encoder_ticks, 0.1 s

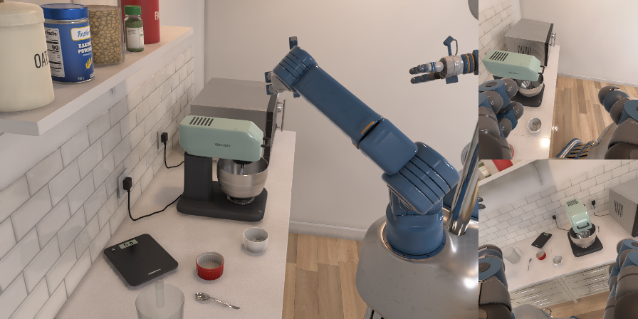R joints -28 -50 -14 137 17 35 64, 275 -154 1533, 70 66 -27, 55 -75 -37, 115, tips 0 -72 116, 15 70 117, -15 70 117. L joints -47 -47 -42 105 -1 63 50, 318 334 1555, 67 -66 -35, -64 -75 19, 83, tips 0 54 116, 15 -52 117, -15 -52 117. Torso joints 400. Camera -431 1077 1835, 71 -55 -43, -60 -80 5
1724,1481,1888,3610,2241,2446,2777,115,0,-72,116,15,70,117,-15,70,117,1508,1516,1573,3238,2038,2762,2615,83,0,54,116,15,-52,117,-15,-52,117,400

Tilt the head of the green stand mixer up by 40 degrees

1724,1481,1887,3609,2241,2446,2777,115,0,-72,116,15,70,117,-15,70,117,1546,1587,1600,3288,1993,2692,2624,62,0,42,116,15,-40,117,-15,-40,117,400
